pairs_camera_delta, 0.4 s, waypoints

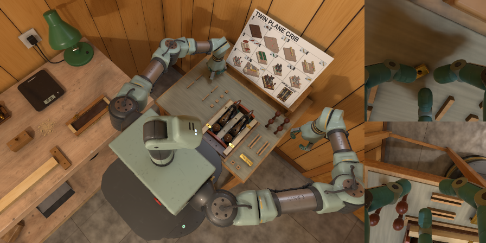R 538 84 1056, 0 39 92, -86 47 -20, 39, tips 0 -28 146, 24 14 147, -24 14 146. L 184 -272 1338, 0 39 92, 99 -13 6, 23, tips 0 19 132, 17 -9 132, -17 -10 133. Base. Camera 1153, 0 -39 -92

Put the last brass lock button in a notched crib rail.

R: position x=+0 y=+0 z=+0 grip=+1 thumb thumb_x=+0 thumb_y=+0 thumb_z=+0 index index_x=+0 index_y=+0 index_z=+0 middle middle_x=+0 middle_y=+0 middle_z=+0 | L: position x=+1 y=+9 z=+23 rotation rx=+0.1 ry=+0.1 rz=+0.1 grip=-1 thumb thumb_x=+0 thumb_y=+0 thumb_z=+0 index index_x=+0 index_y=+0 index_z=+0 middle middle_x=-1 middle_y=+0 middle_z=+0
